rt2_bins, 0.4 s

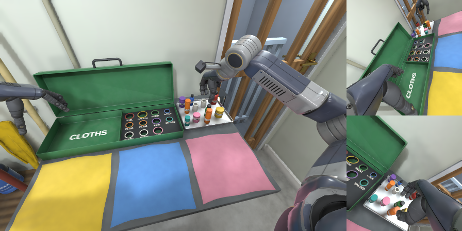R 567 -256 162, 0 0 -100, 100 2 0, 42, tips 15 20 124, 24 77 125, 6 76 125, -10 40 66, -21 39 59. L 502 296 202, -1 0 -100, -71 71 0, 96, tips 15 12 123, 21 -106 124, 4 -106 125, -13 -107 122, -28 -104 102. Base. Head -12 42. Camera 115 -17 500, 72 -15 -67, -21 -98 0

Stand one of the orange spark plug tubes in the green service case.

0 129 123 119 127 127 164 150 128 129 128 128 127 128 128 126 128 128 128 128 128 128 128 128 128 128 128 128 128 0 128 128 128 128 128 128 128 128 128 128 128 128 128 128 128 128 128 128 128 128
